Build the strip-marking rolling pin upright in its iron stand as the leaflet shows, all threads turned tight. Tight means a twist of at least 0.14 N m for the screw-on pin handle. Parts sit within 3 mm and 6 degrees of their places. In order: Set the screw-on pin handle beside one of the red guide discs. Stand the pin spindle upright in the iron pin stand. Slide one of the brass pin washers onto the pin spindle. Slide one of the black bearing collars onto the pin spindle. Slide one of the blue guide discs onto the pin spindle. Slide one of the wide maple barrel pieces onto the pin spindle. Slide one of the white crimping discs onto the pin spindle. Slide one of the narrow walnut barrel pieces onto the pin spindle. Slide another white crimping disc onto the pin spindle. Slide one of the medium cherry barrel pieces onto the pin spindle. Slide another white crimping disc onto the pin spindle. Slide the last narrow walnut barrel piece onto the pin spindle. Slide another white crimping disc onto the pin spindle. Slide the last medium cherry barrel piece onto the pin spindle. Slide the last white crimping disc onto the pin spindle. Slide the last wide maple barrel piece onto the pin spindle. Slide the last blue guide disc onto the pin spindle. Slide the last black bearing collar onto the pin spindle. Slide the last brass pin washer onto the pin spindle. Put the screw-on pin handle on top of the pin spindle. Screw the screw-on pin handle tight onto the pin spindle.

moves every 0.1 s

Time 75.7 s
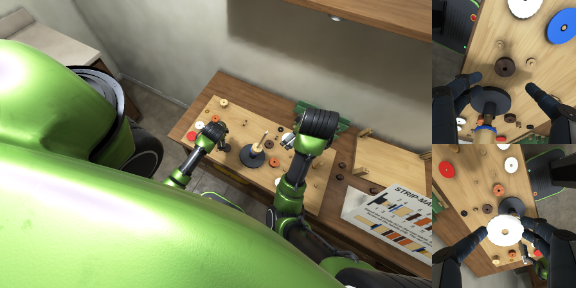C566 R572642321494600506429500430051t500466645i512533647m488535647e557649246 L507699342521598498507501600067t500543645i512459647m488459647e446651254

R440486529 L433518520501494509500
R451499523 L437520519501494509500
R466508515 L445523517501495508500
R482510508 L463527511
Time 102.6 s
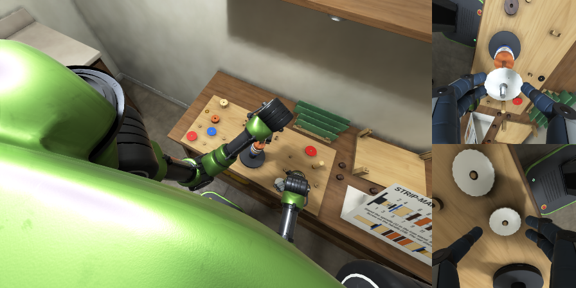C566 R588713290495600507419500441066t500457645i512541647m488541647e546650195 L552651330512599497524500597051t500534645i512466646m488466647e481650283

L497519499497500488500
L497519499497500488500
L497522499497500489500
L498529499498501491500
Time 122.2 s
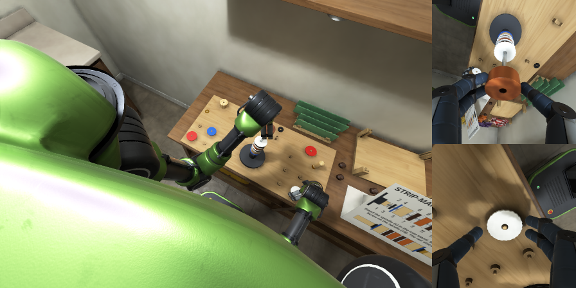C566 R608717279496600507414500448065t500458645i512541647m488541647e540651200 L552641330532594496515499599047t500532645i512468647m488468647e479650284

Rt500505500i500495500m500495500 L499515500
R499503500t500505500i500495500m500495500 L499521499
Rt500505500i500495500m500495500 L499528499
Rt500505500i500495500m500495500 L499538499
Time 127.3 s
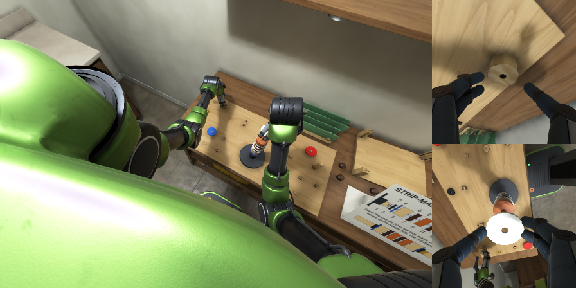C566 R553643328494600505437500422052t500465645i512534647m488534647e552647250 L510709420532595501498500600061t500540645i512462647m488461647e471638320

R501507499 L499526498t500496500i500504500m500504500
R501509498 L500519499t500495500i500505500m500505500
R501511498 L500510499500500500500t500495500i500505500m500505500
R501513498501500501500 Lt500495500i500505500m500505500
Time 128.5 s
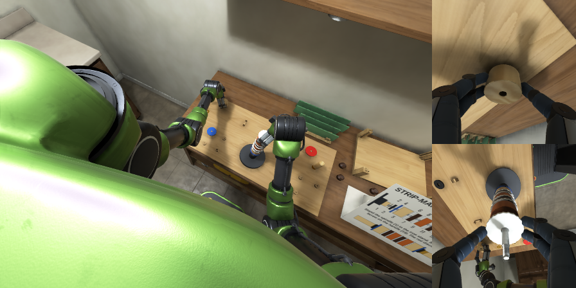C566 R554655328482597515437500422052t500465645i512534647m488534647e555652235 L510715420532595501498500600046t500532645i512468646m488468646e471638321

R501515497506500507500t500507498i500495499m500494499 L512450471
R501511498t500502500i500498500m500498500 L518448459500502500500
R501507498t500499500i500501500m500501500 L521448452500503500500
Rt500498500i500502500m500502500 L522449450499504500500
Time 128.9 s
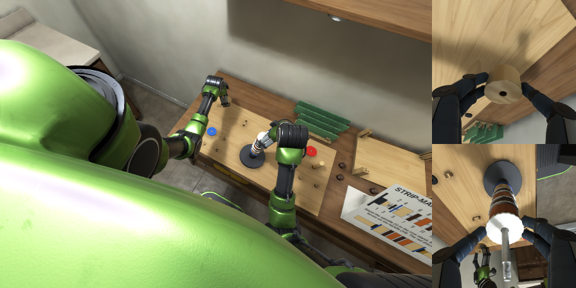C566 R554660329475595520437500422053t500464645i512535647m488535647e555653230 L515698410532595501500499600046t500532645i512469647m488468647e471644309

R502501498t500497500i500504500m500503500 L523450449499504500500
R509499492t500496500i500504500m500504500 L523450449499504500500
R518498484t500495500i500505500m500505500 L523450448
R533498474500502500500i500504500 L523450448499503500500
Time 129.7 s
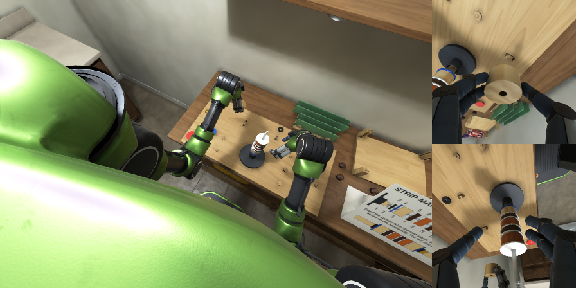C566 R572661318476594522432500427067t500458645i512541647m488541647e556653221 L530666378532595498507499600046t500532645i512469647m488468647e471650294

R563510478499518499500 L523451449
R563510479499519499500 L523450449499504500500
R563510479499519499500 L523450449
R563511479499519499500 L524451448500504500500
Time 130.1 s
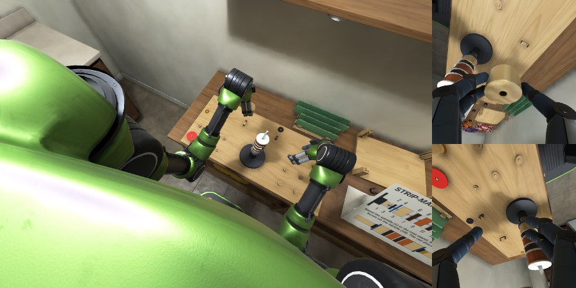C566 R593665311481595526418499442067t500457645i512541647m488541647e555653219 L538650361531595497511500599046t500532645i512469647m488468647e475649292

R562511479499519499500 L524452447499504500500
R557515481499517499500 L525456445
R549519484500515499500 L526462443499503500500
R533524489500510499500 L525476443
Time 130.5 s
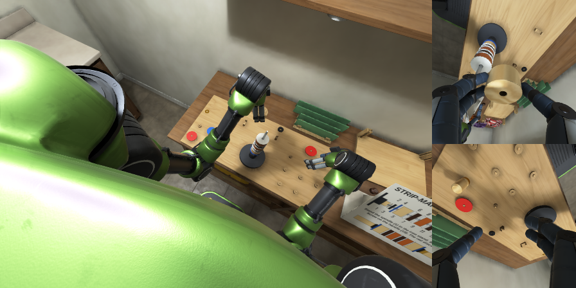C566 R612669306486595529409499459067t500457645i512541647m488541647e557653221 L546636344531595496514500599046t500532645i512469647m488468647e483648292

R517525493 L523490446
R505519497 L516506460
R500510498 L508516476
L502515490
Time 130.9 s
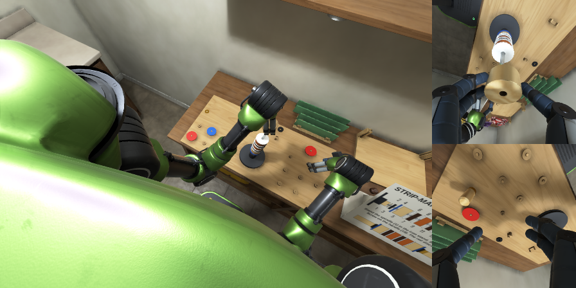C566 R617676305488595529407499464067t500457645i512541647m488541647e556653220 L552635330531595495515500599046t500532645i512469647m488468647e484648287

L500509497
hold
hold
hold
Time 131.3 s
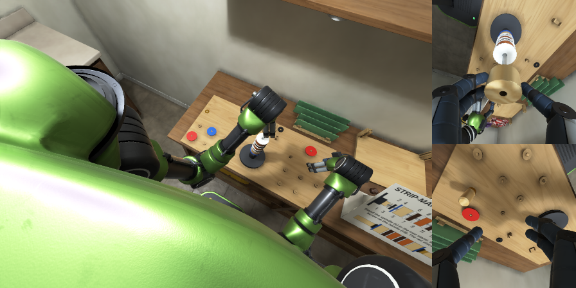C566 R617676305488595529407500464067t500457645i512541647m488541647e556653219 L553638329531595495515500599046t500532645i512469647m488468647e483649286

hold
hold
hold
R498499500 L497500500
hold
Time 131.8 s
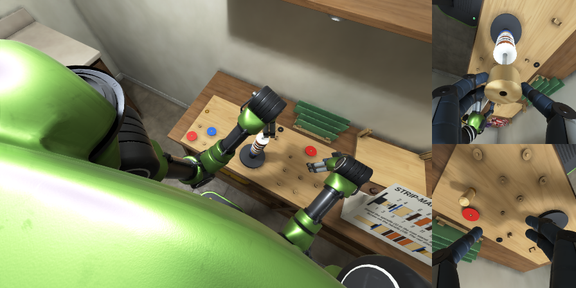C566 R617676305488595529407500464067t500457645i512541647m488541647e556653219 L553638329531595495515500599046t500532645i512469647m488468647e483649286

R498499500
R498499500
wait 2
L499499500
L498500500500500499500
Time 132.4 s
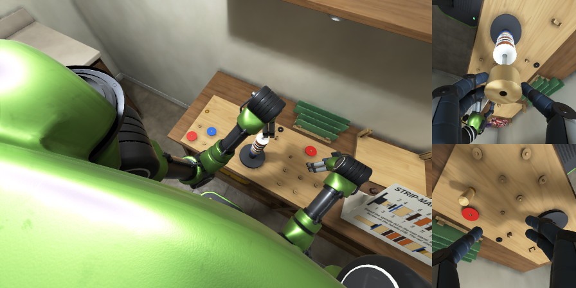C566 R616676305488595529407500464067t500457645i512541647m488541647e556653219 L552638330531595495515500599046t500532645i512469647m488468647e482649286

L497502499
L497504498
L498506498
L498508499
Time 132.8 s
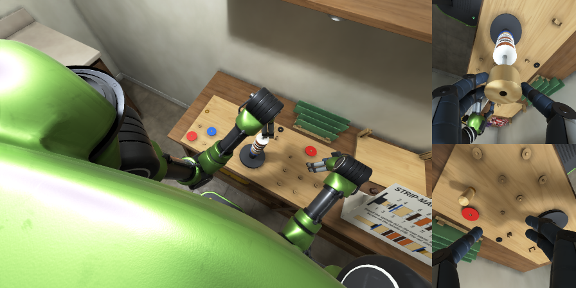C566 R616676305488595529407500464067t500457645i512541647m488541647e556653219 L552639329532595495515500599046t500532645i512469647m488468647e481649285

L499510499
L499512499
L499514499
L499520499
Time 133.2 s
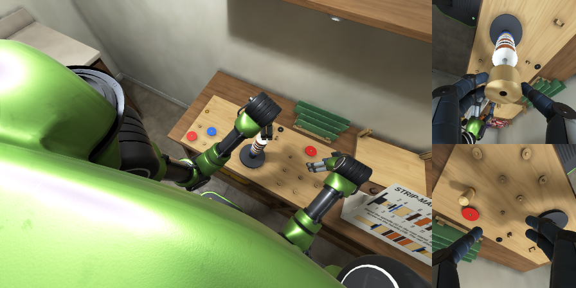C566 R616676305488595529407500464067t500457645i512541647m488541647e556653219 L552644329532595495515500599046t500532645i512469647m488468647e478650283

L499528499
L499533499
L498533499
L499526499t500496499i500504499m500504499
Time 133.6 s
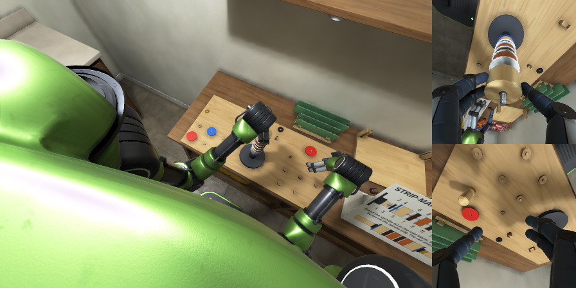C566 R616676305488595529407500464067t500457645i512541647m488541647e556653219 L552654329532595495515500599046t500532645i512469647m488468647e472652280

L499516500t500499500i500501500m500501500
Lt500501500i500498500m500498500
Lt500503500i500497500m500497500
L493499500t500504500i500496500m500496500
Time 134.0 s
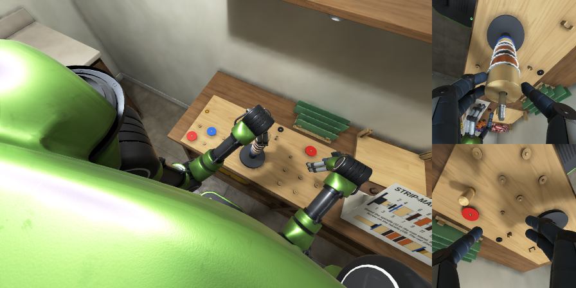C566 R616676305488595529407500464067t500457645i512541647m488541647e556653219 L552657330532595495515500599051t500534645i512466647m488466647e470652278

L482498502t500506500i500494500m500494500
L467500506t500508500i500492500m500492500
L452504511m500494500
L446513518501498501500
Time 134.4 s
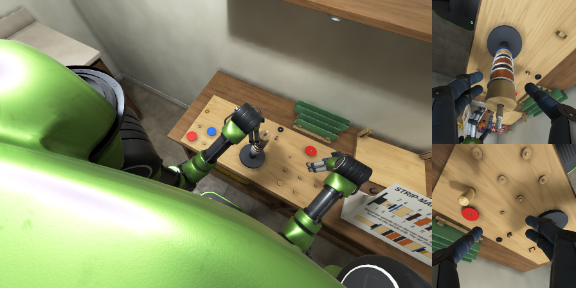C566 R616676305488595529407500464067t500457645i512541647m488541647e556653219 L544657331532595495515500599065t500542645i512460647m488459647e465653276

L447524524501497502500
L452534528501496504500
L457540531501496504500
L459542532501496505500
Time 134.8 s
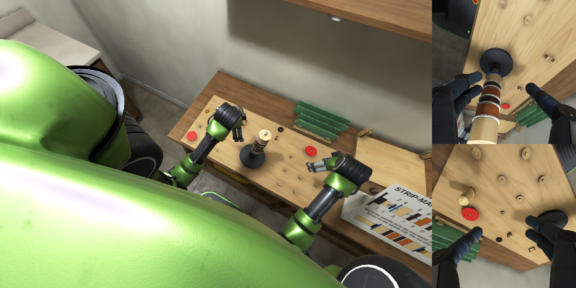C566 R617676305488595529407500464067t500457645i512541647m488541647e556653219 L528666340529596496512500599068t500543645i512458647m488458647e456653269

L459543533500496505500
L459543533501495505500
L459544533501495504500
L459544532501495504500
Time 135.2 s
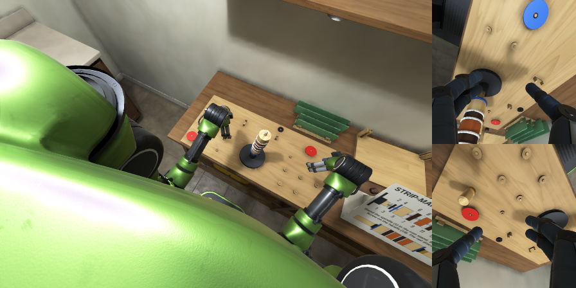C566 R617676305488595529407500464067t500457645i512541647m488541647e556653219 L513682352524597498506501600068t500543645i512458647m488458647e454653266

L460543533501495504500
L460543533501495505500
L460543533501495505500
L462543530501496505500
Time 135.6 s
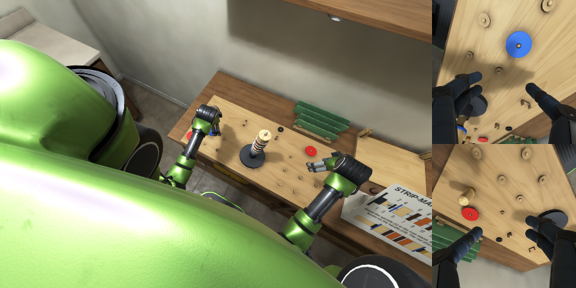C566 R617676305488595529407500464067t500457645i512541647m488541647e556653219 L500697363520598499501501600068t500543645i512458647m488458647e456653266

L466543526501497504500
L475541519501497503500
L485536511
L494527505501499501500
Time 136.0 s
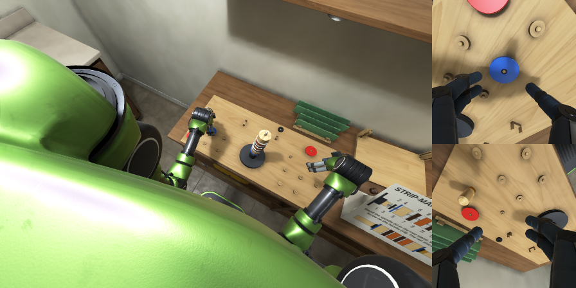C566 R617676305488595529407500464067t500457645i512541647m488541647e556653219 L492709369517599500498501600068t500543645i512458647m488458647e457653268

L498516501
hold
hold
hold
hold
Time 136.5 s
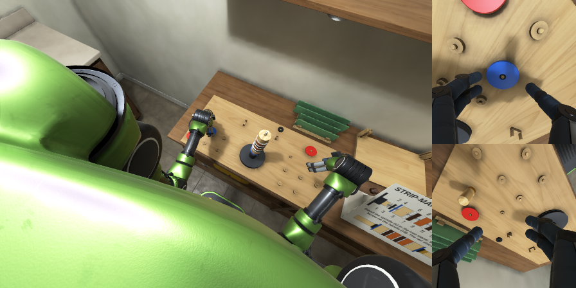C566 R617676305488595529407500464067t500457645i512541647m488541647e556653219 L492713369516599500498500600068t500543645i512458647m488458647e457653269

hold
hold
L500499499
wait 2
L500506498
L499512498
L499517498
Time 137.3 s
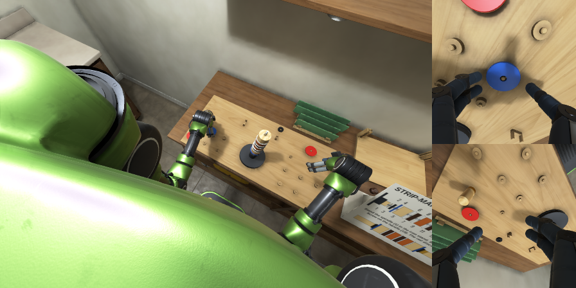C566 R617676305488595529407500464067t500457645i512541647m488541647e556653219 L492714369516599500498500600068t500543645i512458647m488458647e457653269

L499516498t500495501i500504500m500504500
L499512499i500505500m500505500
L499507499t500495501m500505500
Lt500495500i500505500m500505500
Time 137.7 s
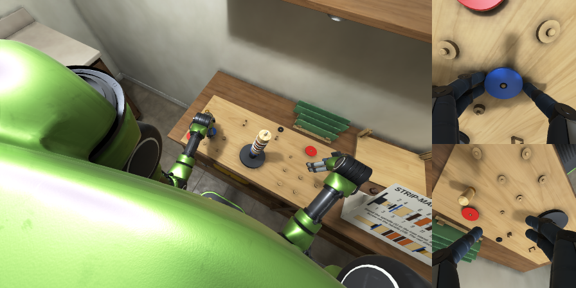C566 R617676305488595529407500464067t500457645i512541647m488541647e556653219 L491719369516599500498500600058t500538646i512462647m488463647e457653269

Lt500495500i500505500m500505500
Lt500495500i500505500m500505500
Lt500499500i500501500m500501500
Lt500495499i500503499m500503499
L500498499t500492498i500506499m500506499
L500487499t500490498i500507499m500507499
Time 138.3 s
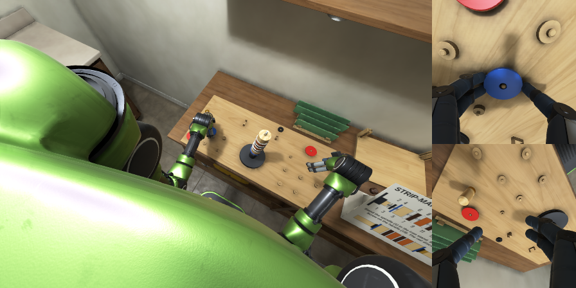C566 R617676305488595529407500464067t500457645i512541647m488541647e556653219 L491719369516599500498500600054t500536646i512464647m488465647e457653269

L502473498
L509457493500501500500i500508499m500508499
L518446487500502501500
L527440481500503500500
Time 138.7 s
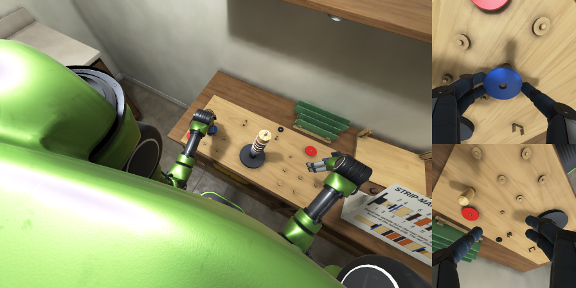C566 R617676305488595529407500464067t500457645i512541647m488541647e556653219 L493710368516599500499500600053t500535645i512465647m488465647e457653267

L532439478500504500500
L534440476500504500500
L535440475499504500500
L535440475499504500500
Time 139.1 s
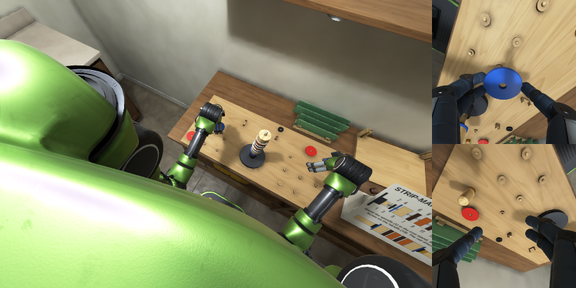C566 R616676305488595529407500464067t500457645i512541647m488541647e556653219 L503691361515599500503499600053t500535645i512465647m488465647e456653268

L535440475499505500500
L535440476499505500500
L535440475499505499500
L535440475500504499500
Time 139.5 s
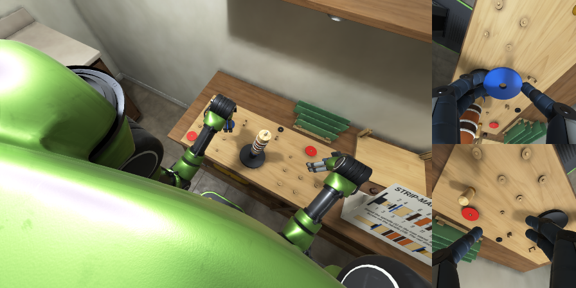C566 R617676305488595529407500464067t500457645i512541647m488541647e556653219 L515671354515599499508500600053t500535645i512465647m488465647e460653274

L535440475500504499500
L536441475500504500500
L538444473499504500500
L542450470499504500500
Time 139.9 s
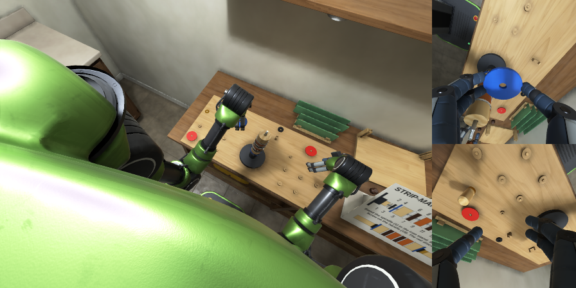C566 R616676305488595529407500464067t500457645i512541647m488541647e556653219 L528650345516599499513499599053t500535645i512465647m488465647e471652283

L547458467
L551471464
L552485464
L542499470
